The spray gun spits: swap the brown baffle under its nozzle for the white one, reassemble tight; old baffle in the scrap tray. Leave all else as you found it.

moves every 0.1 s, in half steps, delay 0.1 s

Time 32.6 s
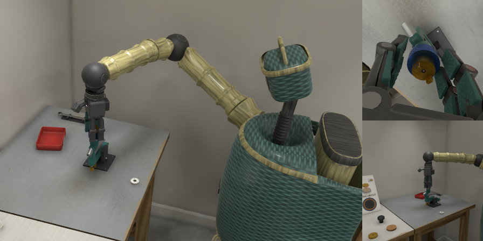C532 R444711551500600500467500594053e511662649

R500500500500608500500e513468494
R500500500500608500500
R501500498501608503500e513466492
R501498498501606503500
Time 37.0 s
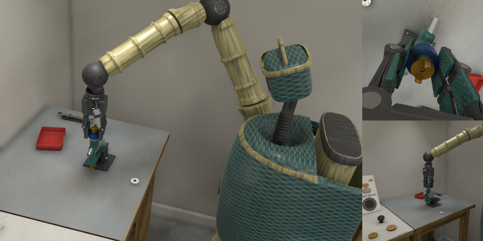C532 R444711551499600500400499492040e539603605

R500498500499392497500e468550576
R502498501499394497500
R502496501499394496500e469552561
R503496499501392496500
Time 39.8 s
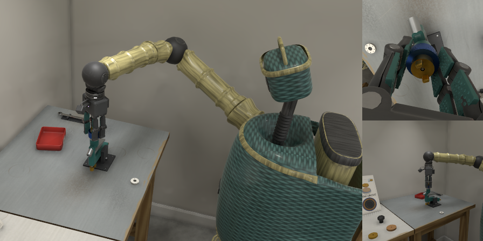C532 R444711551500600500432500573039e510666651

hold
R502496501500500500513
R502500501500508500500
R502500501500546500500e503486497
R501502498500586500500
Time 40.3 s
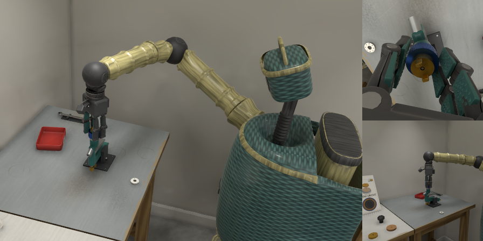C532 R444711552500600500433500574052e510666651

R499500496500604500500e511468493
R501500496500606500500e510470491
R501500498502608501500e512468491
R500500500502608501500
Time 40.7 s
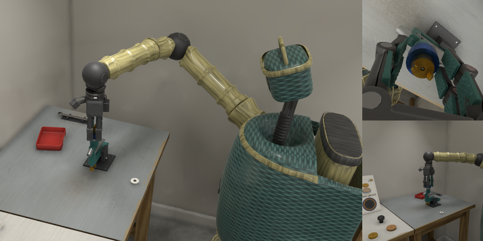C532 R444711551500600500496500600053e512660650

R501498498500608500500e513464492
R501498498499608502500
R501500498500606500500e514466490
R501498498500608500500
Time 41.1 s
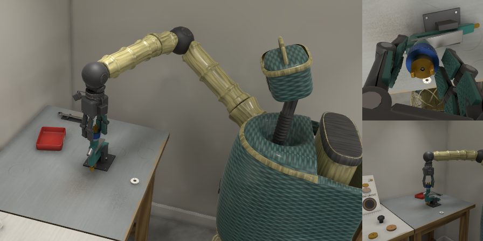C532 R444711551500600500569500572053e515651647

R501498498502608501500e516464486
R502498501502608501500
R500500500499608502500e519460483
R500498500499608502500e518460481
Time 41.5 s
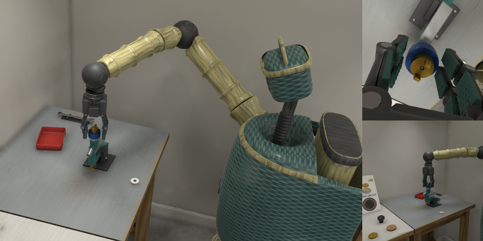C532 R444711551500600500600500501053e518643644

R501498498502606501500
R501500498502606501500e518456475
R500498500500608500500
R500500500499608502500e521456471
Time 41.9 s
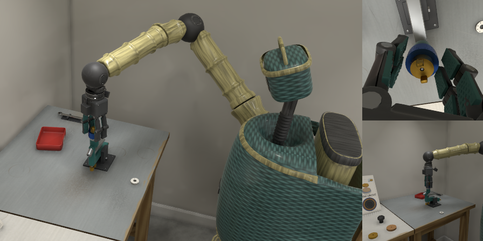C532 R444711551500600500570500429053e522634639

R500498500501608503500
R501498498502608501500e522452463
R501498498500606500500
R500500500500606500500e524452458
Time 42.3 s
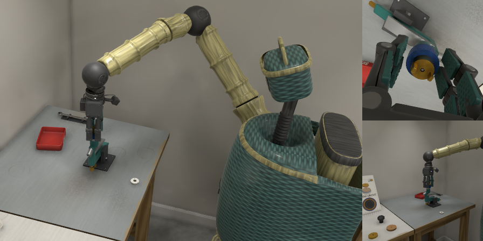C532 R444711551500600500497500400053e527624632

R500500500502608501500
R501498498501608503500e528452446
R501498498501608503500
R502498501500608500500e526456439
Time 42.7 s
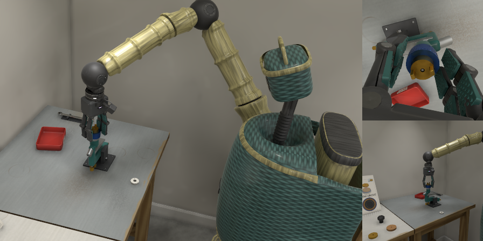C532 R444711551500600500426500432053e532613621

R500498500500608500500
R500500500502606501500e527458427
R500500500502606501500
R500498500501608503500e527464418
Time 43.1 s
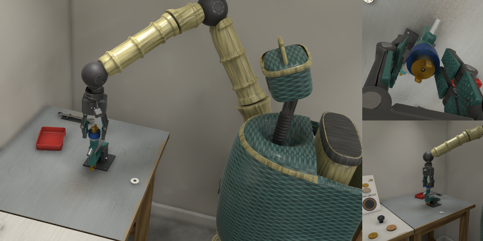C532 R444711551500600500400500505053e538604607

R501498498501608503500
R501500498502600501500e524474417
R500500500500564500500
hold
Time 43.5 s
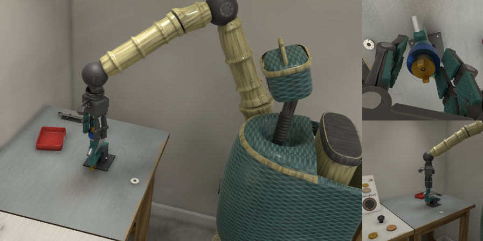C532 R444711550500600500433500574053e543597588

hold
hold
hold
hold
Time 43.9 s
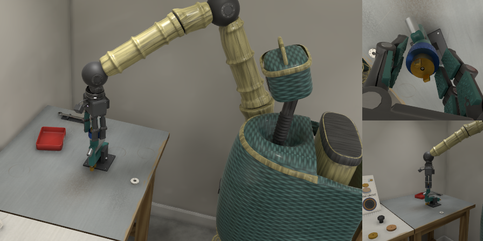C532 R444711551500600500441500581053e544596587

R500498500500500500460
R500498500500500500460
R501500498502500501460
R501500498500500500460
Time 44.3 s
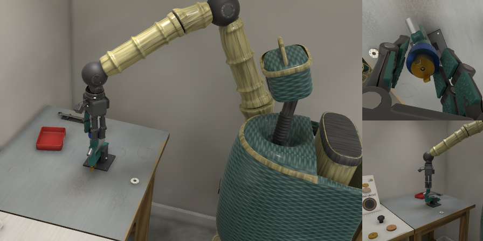C532 R444710551500600500441500581041e544596587

R501500498500500500500
hold
R501500498500476500500
R501500498500434500500e483516558
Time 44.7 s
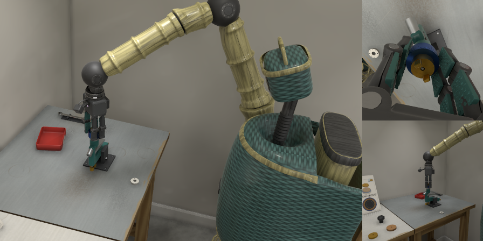C532 R444710551500600500441500581041e544596586

R501500498498404499500
R501500498498392499500e474532590
R501500498499390497500
R501500498499390497500e469544586
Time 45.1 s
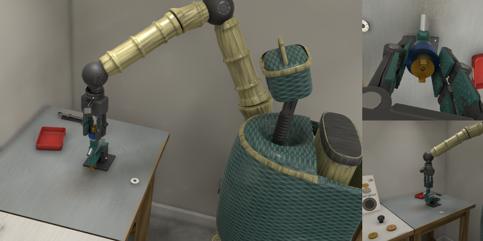C532 R444710551499600500405499532041e540600600

R501500498499392497500
R503498499499392497500e469552578
R503498499499390497500
R503498499499390496500e468556565
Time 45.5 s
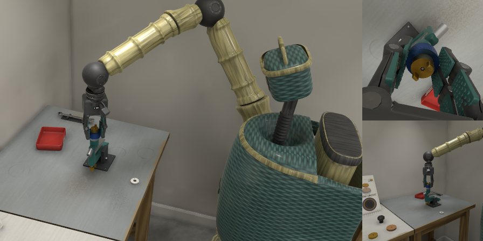C532 R444710551499600501411499455041e534609617

R503498499499390496500
R503498499499392496500e468554552
R503498499499392496500
R503498499501390498500e472554541
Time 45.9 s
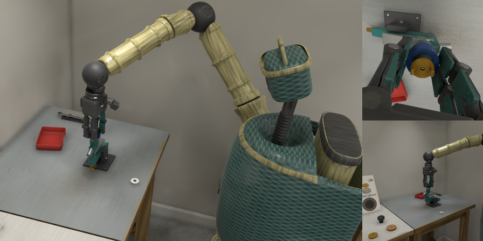C532 R444710551499600500471500404041e529620630

R503496499501392498500
R503496499501392498500e475550534
R503496499501392498500
R503496499501392498500e477548528
